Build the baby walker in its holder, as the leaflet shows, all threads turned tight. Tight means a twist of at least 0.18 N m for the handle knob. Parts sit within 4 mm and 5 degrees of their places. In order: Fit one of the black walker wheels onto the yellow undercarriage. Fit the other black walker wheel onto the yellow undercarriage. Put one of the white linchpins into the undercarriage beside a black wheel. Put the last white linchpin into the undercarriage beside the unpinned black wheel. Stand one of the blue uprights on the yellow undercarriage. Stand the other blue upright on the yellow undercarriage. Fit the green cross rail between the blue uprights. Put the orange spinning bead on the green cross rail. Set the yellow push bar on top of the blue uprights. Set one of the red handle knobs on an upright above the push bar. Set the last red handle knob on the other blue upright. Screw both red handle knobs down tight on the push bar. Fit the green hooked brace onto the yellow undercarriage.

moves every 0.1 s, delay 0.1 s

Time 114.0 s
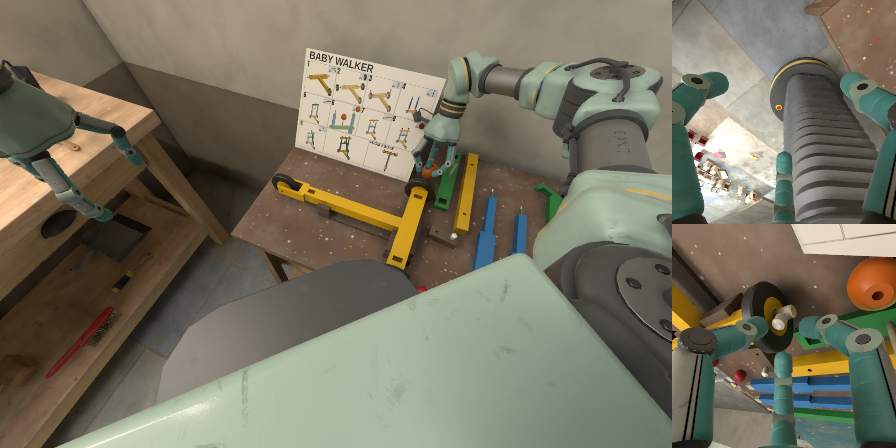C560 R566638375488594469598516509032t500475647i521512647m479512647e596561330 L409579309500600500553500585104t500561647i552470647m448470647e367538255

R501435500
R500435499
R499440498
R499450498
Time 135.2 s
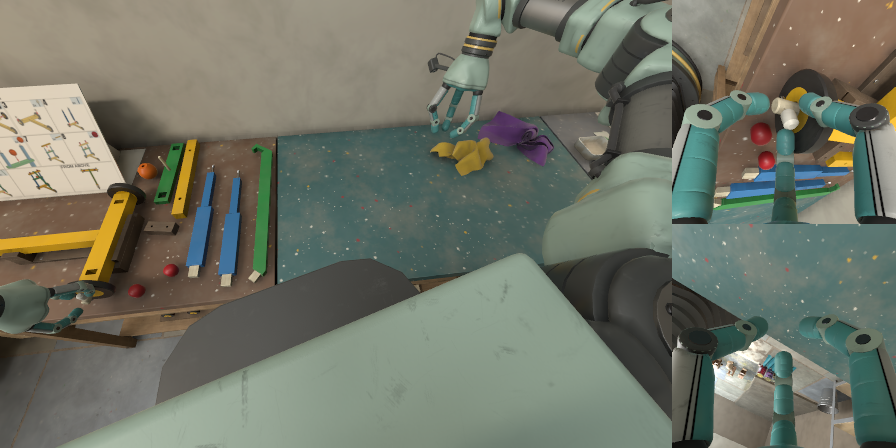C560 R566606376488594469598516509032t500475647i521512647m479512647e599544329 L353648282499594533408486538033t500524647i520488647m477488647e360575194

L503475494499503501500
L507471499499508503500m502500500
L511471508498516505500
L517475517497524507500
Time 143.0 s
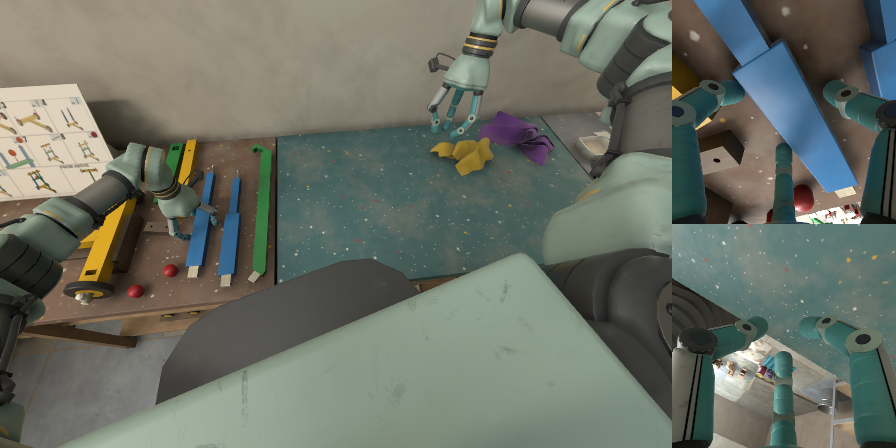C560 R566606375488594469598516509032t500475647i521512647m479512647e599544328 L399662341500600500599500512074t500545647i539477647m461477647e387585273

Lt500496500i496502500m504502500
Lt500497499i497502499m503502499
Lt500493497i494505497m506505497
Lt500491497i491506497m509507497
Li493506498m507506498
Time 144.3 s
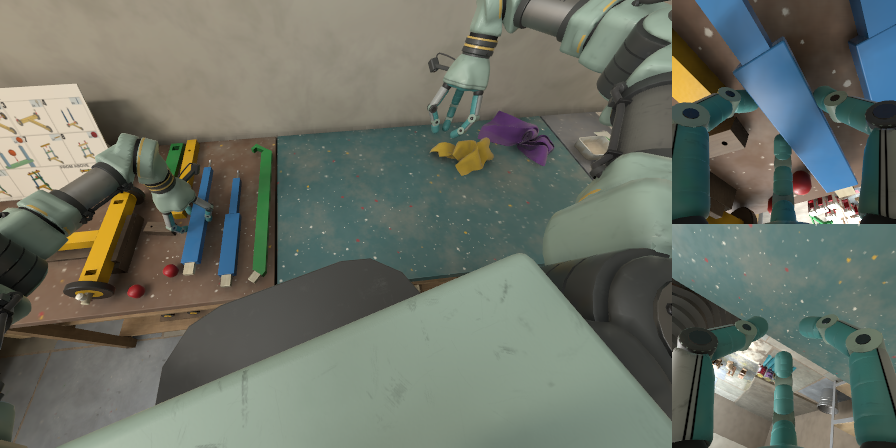C560 R566606375488594469598516509032t500475647i521512647m479512647e599544328 L399655341500600500599500512051t500537647i527484646m473483646e385582273

hold
hold
Li498507498m502508498
hold
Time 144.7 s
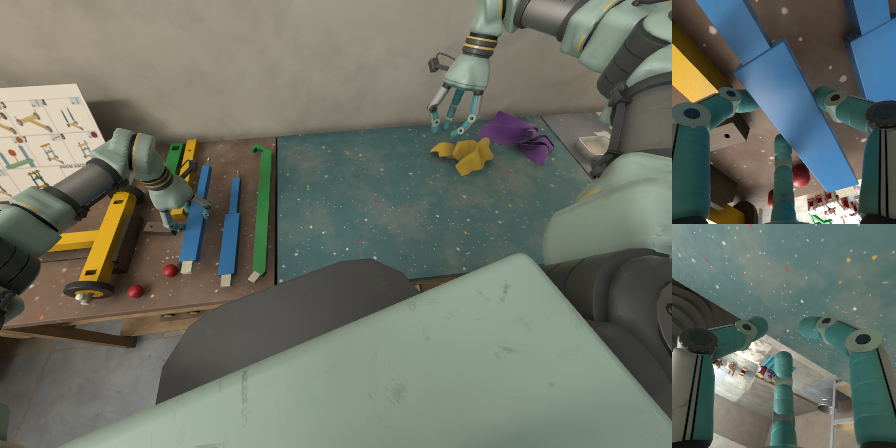C560 R566606375488594469598516509032t500475647i521512647m479512647e599544328 L399653341500600500599500512050t500537647i527484646m473484646e384580273

hold
hold
Lt500488497i499508499m501508498
L499499498
hold
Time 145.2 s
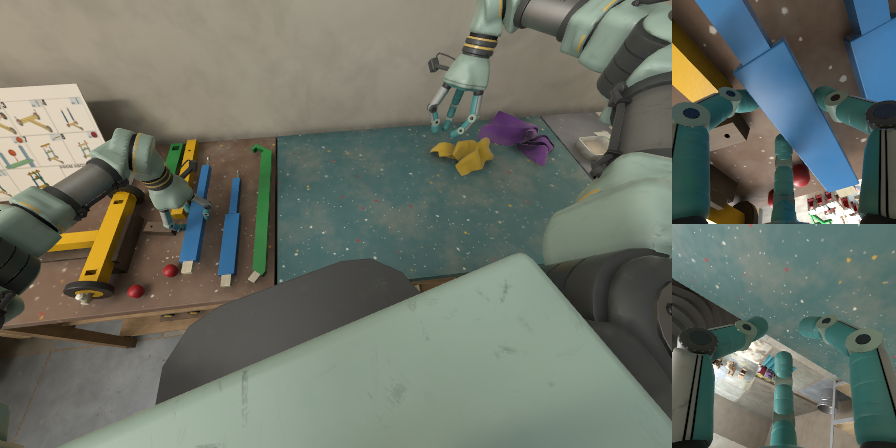C560 R566606375488594469598516509032t500475647i521512647m479512647e599544328 L399653341500600500599500512051t500537647i527484646m473484646e384580273

hold
L498495504503501501500i493505497m507505497
L496489511507502501500
L492479521513502501500
L487469529519503502500
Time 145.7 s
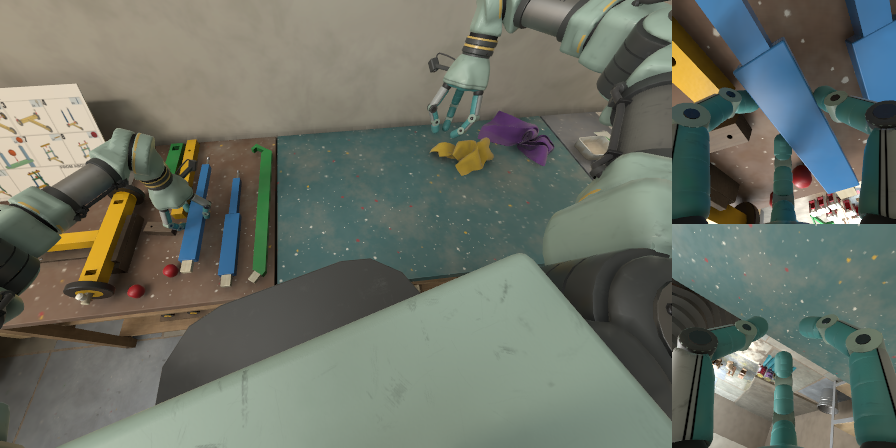C560 R566606375488594469598516509032t500475647i521512647m479512647e599544328 L398652342499600502599500511049t500537647i526483645m474483645e384580273

L481457535525503502500
L475447539531504503500t500489497i496507498m504507499
L468438536534504503500
L464432531536504503500
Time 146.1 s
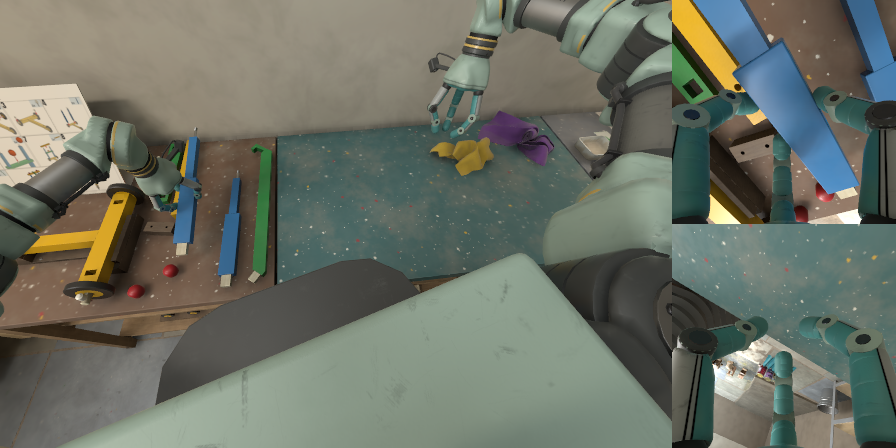C560 R566606375488594469598516509032t500475647i521512647m479512647e599544328 L393641354498597526600500508048t500536647i525483645m475483645e379577269

L459428522536503502500e475500463
L456427515536502502500
L452429507536501502500i497508498m503507498
L449431501536501502500
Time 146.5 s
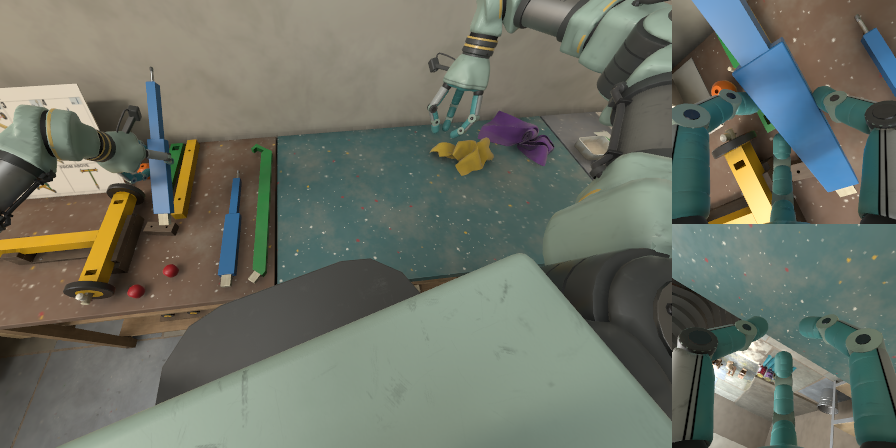C560 R566606375488594469598516509032t500475647i521512647m479512647e599544328 L381619364497579561600501504048t500536647i525483645m475483645e371576258

L446437493536500502500
L443445485536499501500
L443464476536498501500
L445483469535497502500
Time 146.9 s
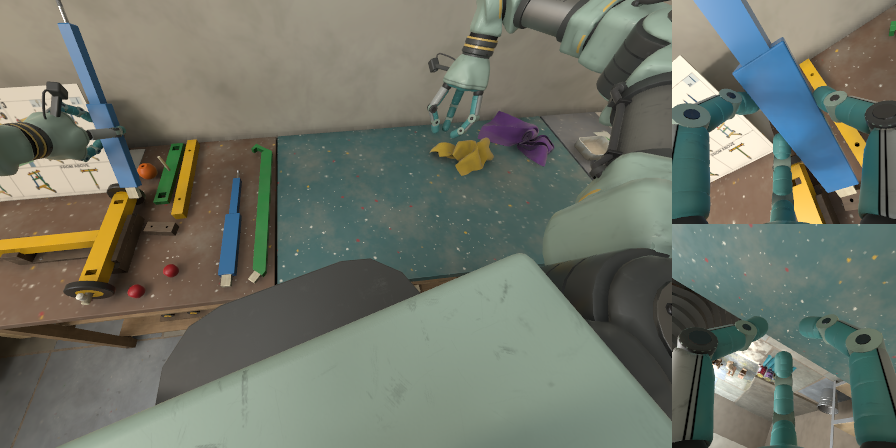C560 R566606375488594469598516509032t500475647i521512647m479512647e600544328 L365598364496550587600501505048t500536647i525483645m475483645e365579243

L453505466532497502500
L461521466529497502500i498508499m502508498
L472531471523497502500
L481534476518497502500
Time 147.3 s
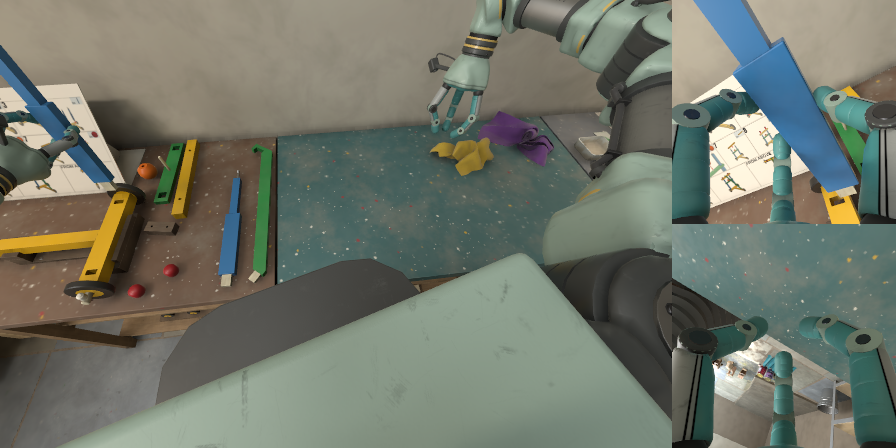C560 R566606376488594469598516509032t500475647i521512647m479512647e600544328 L349595355493516598600500507048t500536647i525483645m475483645e364587227

L490528484512498502500
L496519491507499501500
L500510496
hold
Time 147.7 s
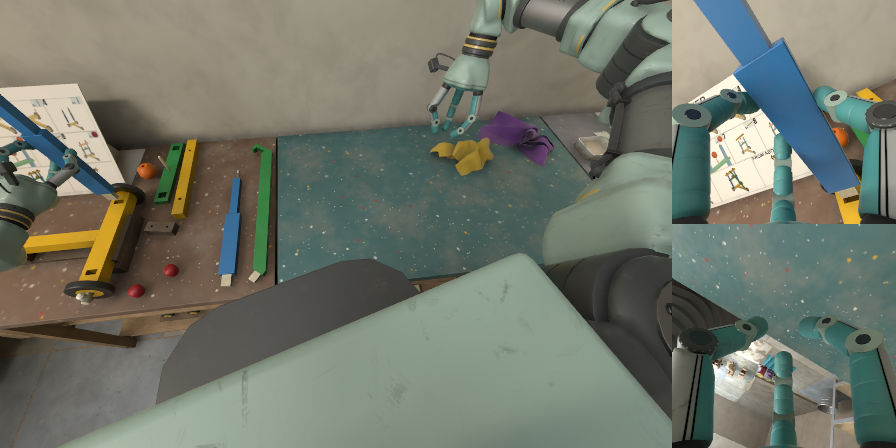C560 R566606376488594469598516509032t500475647i521512647m479512647e600544328 L343605349490500600600501510048t500537647i525483645m475484645e364589223

hold
hold
L501498499i499508499m502507499
hold
hold
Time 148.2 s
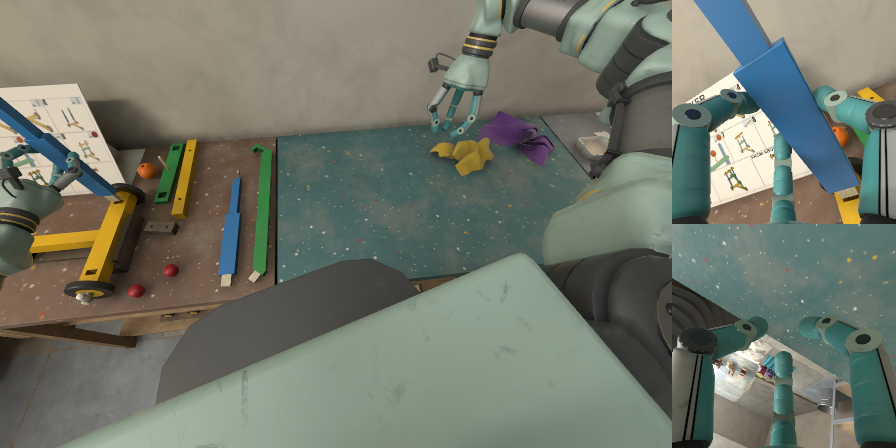C560 R566606376488594469598516509032t500475647i521512647m479512647e600544328 L343606349490499599599501510049t500537647i525484645m475484645e364589223

L501499499500499500500
L501501499
L502504499
L502504498501499501500
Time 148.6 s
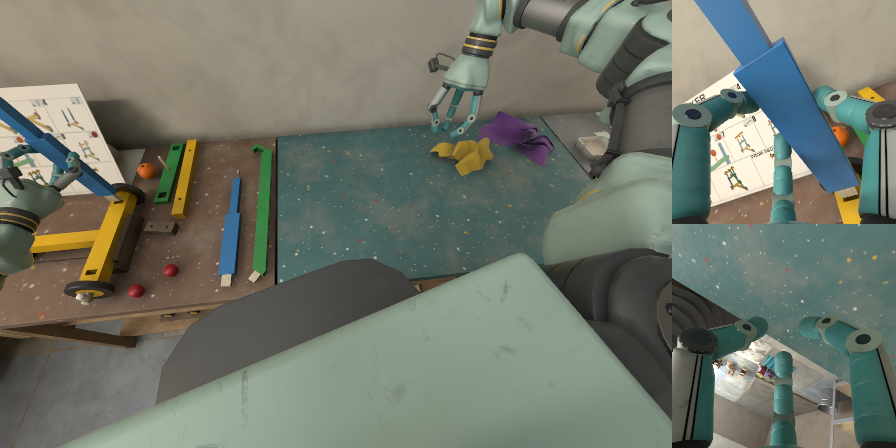C560 R566606376488594469598516509032t500475647i521512647m479512647e600544328 L343607349489499599599500511049t500537647i525484646m474484645e364590223

L502506498
L501506498
L501505499
L501502499i500508499m501508499
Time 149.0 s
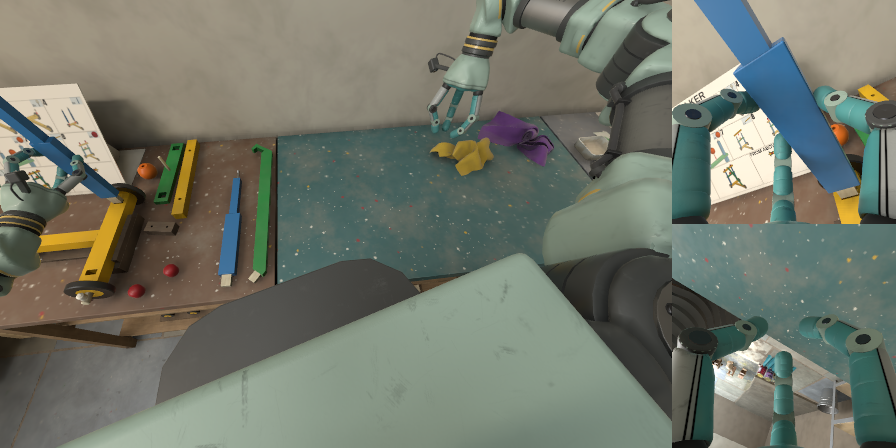C560 R566606376488594469598516509032t500475647i521512647m479512647e599544328 L343609349489499599599501512049t500537647i525484646m474484645e365592224

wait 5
L502498499
hold
hold
hold
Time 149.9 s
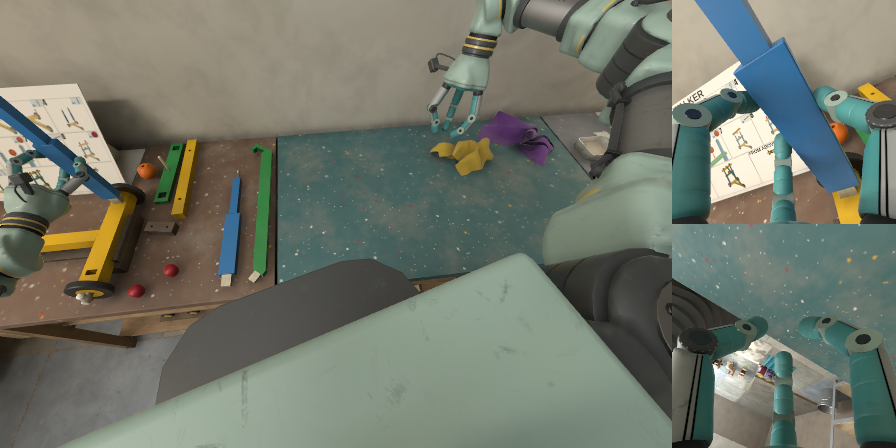C560 R566606376488594469598516509032t500475647i521512647m479512647e600544328 L343610349488499599599501512049t500537647i525484646m474484646e366592224

L501499499
L501501498500500499500
L501506498
L501510498
L501513499
